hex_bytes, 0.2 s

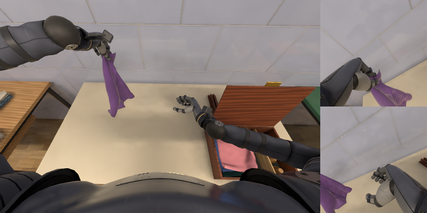R 90 489 329, -84 42 35, 39 0 92, 45, tips 15 17 124, 21 77 125, 4 77 125, -13 78 122, -28 79 110. L -232 305 467, 1 97 26, 0 26 -97, 0, tips 15 -40 125, 20 -50 125, 5 -49 125, -13 -47 122, -27 -49 110. Base. Head 0 57. Camera 709, 0 84 54, 100 0 0

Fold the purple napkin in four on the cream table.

80080080080080080087E8008008008008008008008008008008008008008008008B87F46B482C81E87DFFF800800800800800800800800800800800800800800800800800800800800
